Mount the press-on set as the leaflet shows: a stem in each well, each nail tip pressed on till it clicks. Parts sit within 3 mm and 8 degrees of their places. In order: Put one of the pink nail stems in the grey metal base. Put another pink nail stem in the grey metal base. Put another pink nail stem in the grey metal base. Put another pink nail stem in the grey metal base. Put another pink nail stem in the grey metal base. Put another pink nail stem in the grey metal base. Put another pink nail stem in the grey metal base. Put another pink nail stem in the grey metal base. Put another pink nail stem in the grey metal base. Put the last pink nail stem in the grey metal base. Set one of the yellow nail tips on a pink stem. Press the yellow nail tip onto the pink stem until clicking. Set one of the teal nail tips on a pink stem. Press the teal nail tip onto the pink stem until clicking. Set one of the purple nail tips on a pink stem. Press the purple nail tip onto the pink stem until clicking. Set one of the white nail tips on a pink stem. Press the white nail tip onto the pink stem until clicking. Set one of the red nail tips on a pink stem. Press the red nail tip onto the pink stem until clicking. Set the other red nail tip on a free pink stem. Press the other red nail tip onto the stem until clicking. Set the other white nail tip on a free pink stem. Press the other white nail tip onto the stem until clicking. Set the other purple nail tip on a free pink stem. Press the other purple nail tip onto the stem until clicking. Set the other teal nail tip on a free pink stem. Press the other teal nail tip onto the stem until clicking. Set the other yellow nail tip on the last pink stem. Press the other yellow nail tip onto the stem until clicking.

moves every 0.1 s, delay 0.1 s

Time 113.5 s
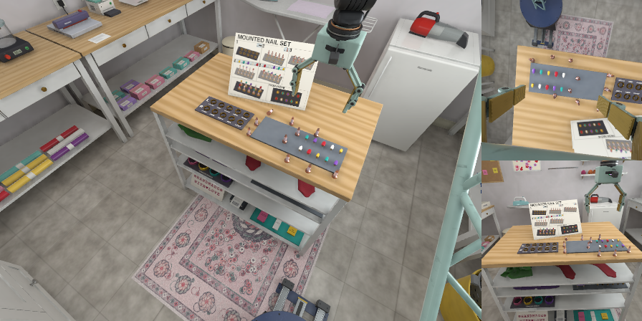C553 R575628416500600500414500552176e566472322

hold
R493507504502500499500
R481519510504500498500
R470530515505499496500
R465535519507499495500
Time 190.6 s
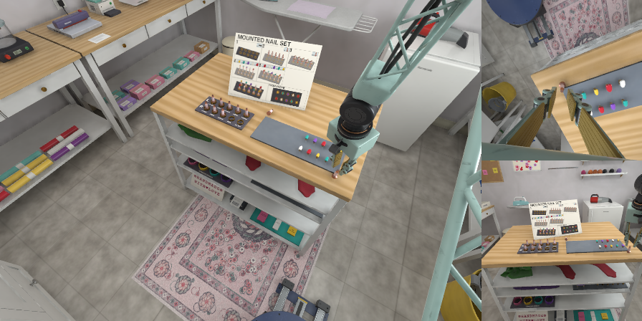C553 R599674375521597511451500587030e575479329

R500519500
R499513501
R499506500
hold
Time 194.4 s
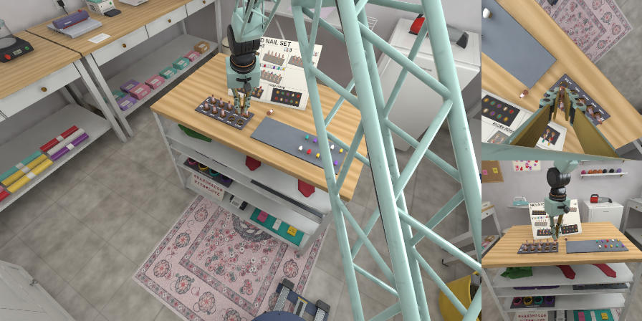C553 R503661449499598522401501489012e526498343

R473523523503490502500
R485527513503494502500
R495523506
R501514502
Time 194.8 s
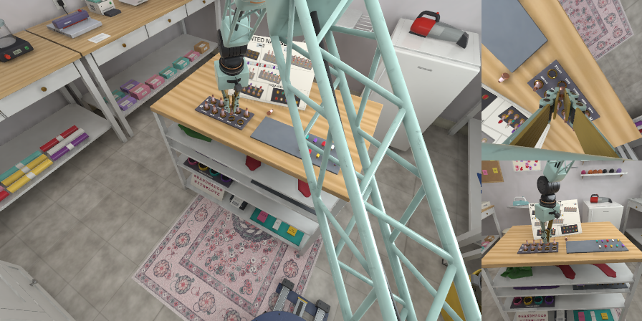C553 R493669457495597522403501476012e520510350

hold
R502502500
hold
hold
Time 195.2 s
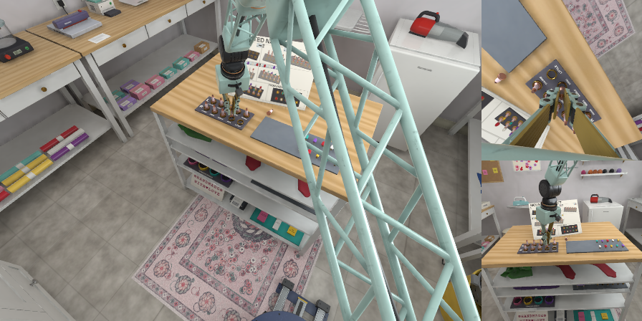C553 R493672457494597524403500476012e520512351

hold
hold
R500504500
R500509499
R500512500
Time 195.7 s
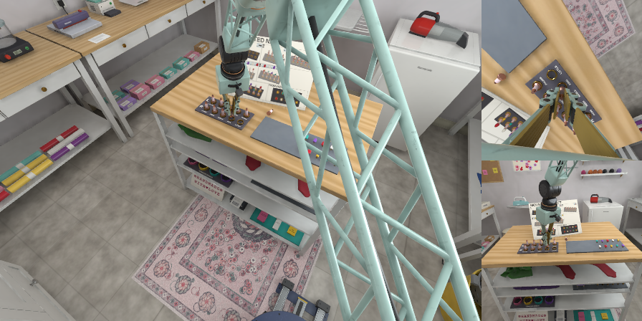C553 R493673457494597523403500476012e520512352

R501510500
R501508500
R500507499
hold
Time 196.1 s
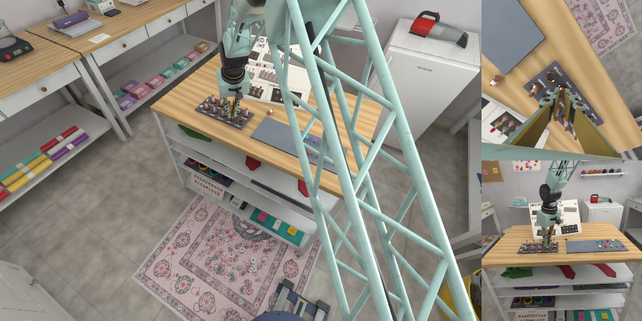C553 R493677457494597523403500476012e520515353

R500502500
hold
hold
R500500500500500500515
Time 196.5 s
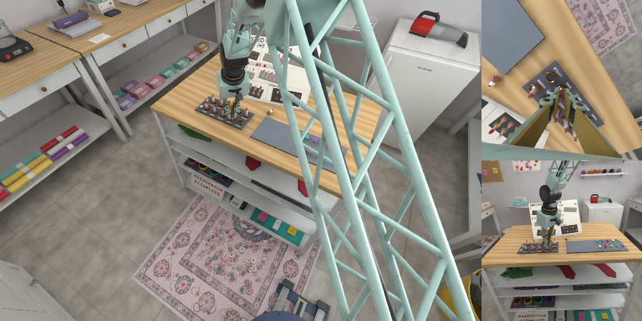C553 R493677457494597523403500476012e520515353

hold
hold
hold
R500500500
